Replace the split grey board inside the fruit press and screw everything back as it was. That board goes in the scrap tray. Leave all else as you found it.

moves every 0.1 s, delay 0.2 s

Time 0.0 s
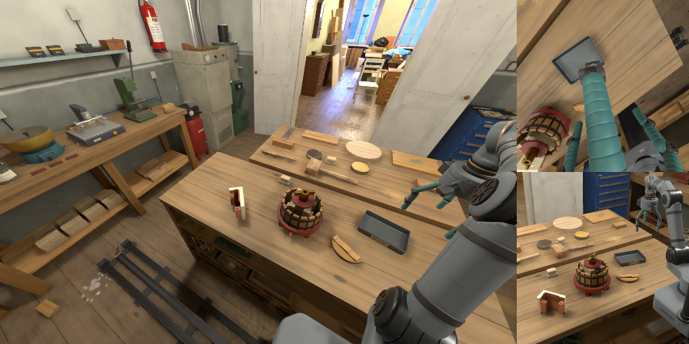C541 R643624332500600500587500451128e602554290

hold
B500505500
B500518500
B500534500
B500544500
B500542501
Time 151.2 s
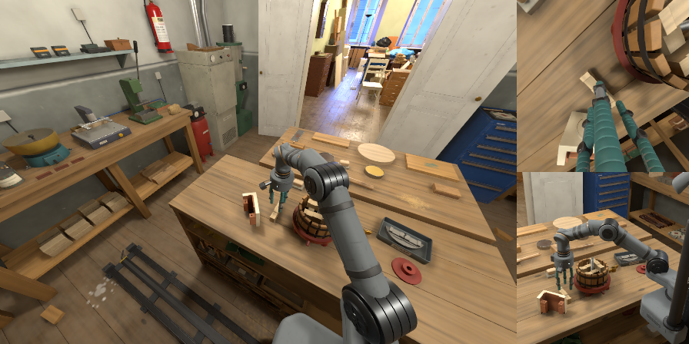C541 R527672384500600500589500454056e544579330

R500500500
hold
R501503501
R501510501501499500500
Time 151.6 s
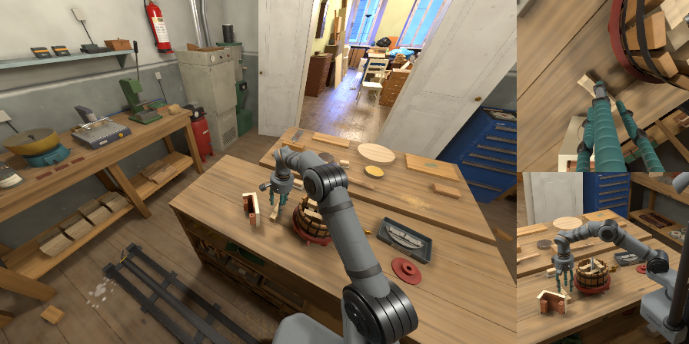C541 R527674384500600500587500451056e544580331

R501516501
R500517501
R500516501
R499517500
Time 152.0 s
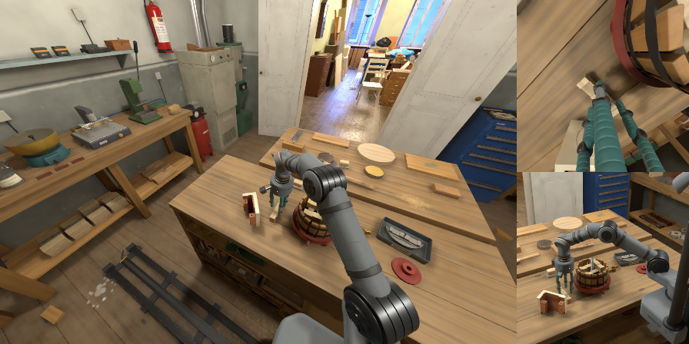C541 R527679384500600500588500452056e544583332

R499513500
hold
hold
hold
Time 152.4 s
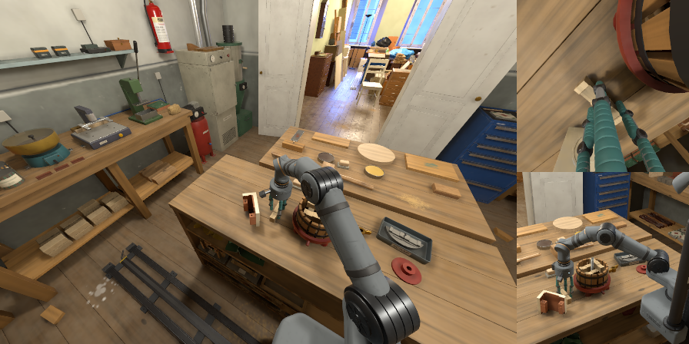C541 R527685384500600500588500452056e543586333

R500500500500500501460
R500500501500500500460
R500500500500500500460
R500500500500500500460
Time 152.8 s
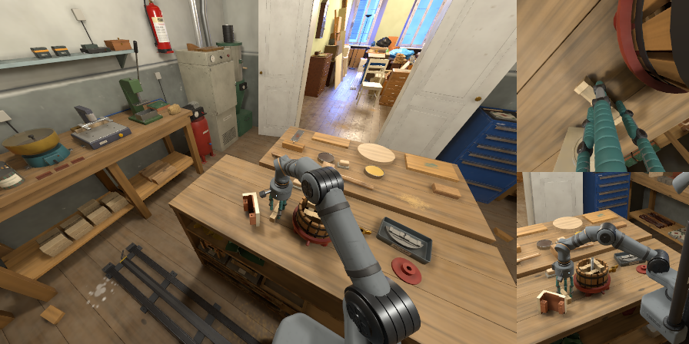C541 R527685384500600500588501452054e544585333

R500500500500500500460
R500500500500500500490
R500500500500500500490
R500500500500500500490
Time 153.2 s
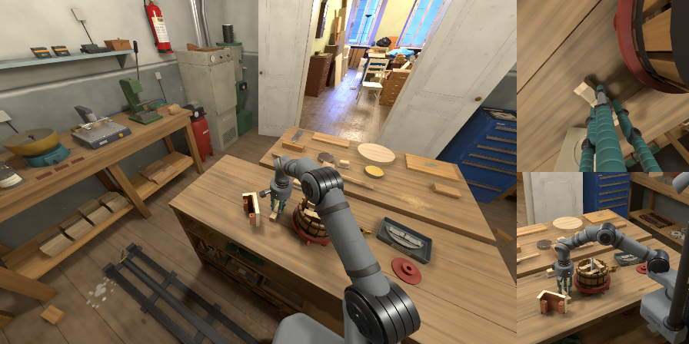C541 R527685384500600500588500452039e544585333

hold
hold
hold
hold
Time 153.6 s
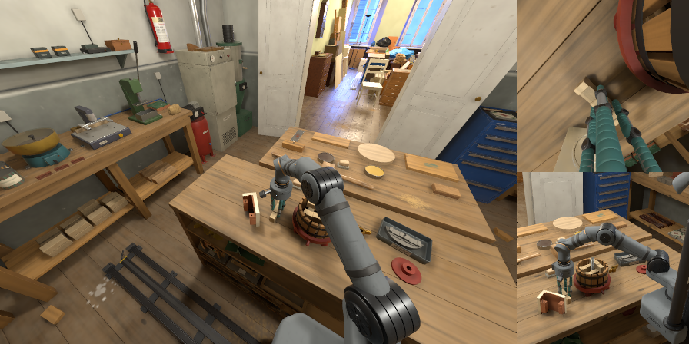C541 R527685384500600500588500452038e544586333

R500484500
R500468500
R501454499
R501448499
R500445500
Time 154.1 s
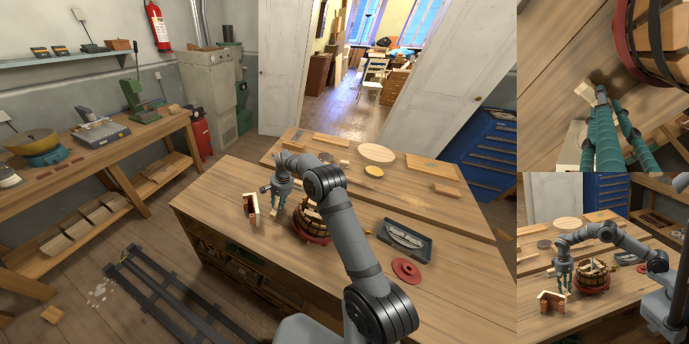C541 R527676384500600501588501452038e544582332

R500445499
R501445499
R504447498
R515453494
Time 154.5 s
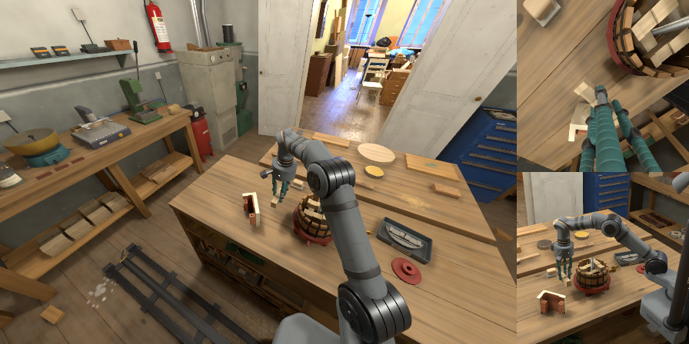C541 R528652384499600501588501452038e544573327

R528461489
R542475485
R550489482
R552497481
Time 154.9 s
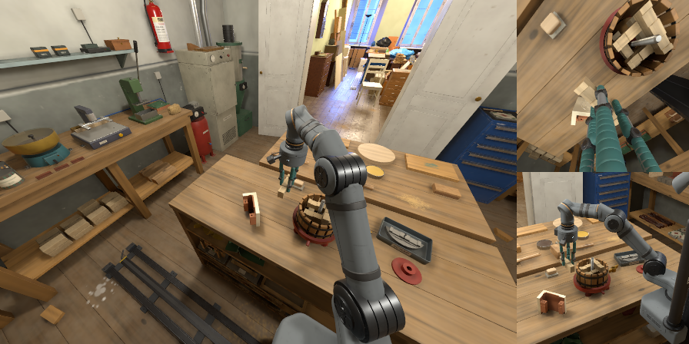C541 R539632380500600501588501452038e550565322

R550500481
R544500483
R536500486
R521500493
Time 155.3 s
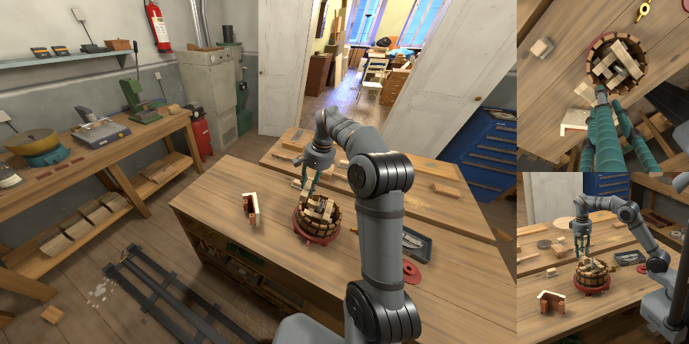C541 R557632373500600501588501452038e560559315

hold
R499500500
hold
R500502500
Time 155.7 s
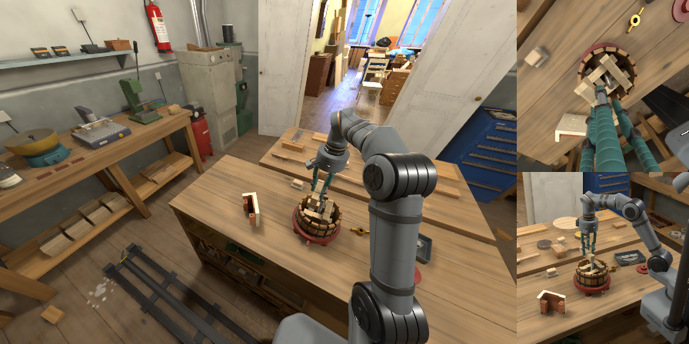C541 R565632370500600500588500452038e566557311

R500512500
R499525500e505504501
R499536500
R500540500
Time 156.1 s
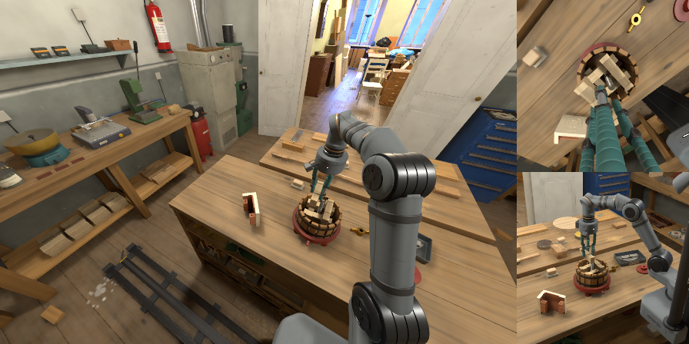C541 R564637370500600500588500452038e567558311

R500534500
R500525500
R500517500
R500512499
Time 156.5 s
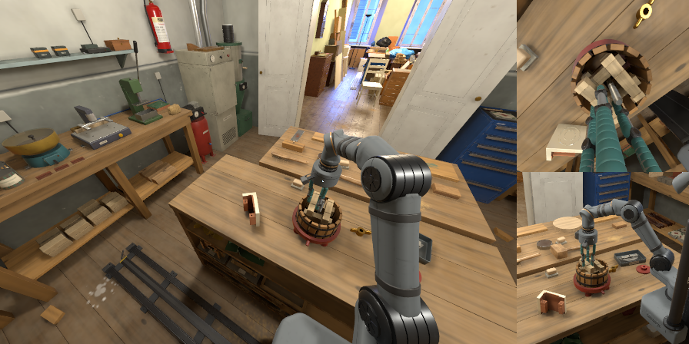C541 R564652370500600500588500452038e568561313

R500507500
hold
hold
R500504500
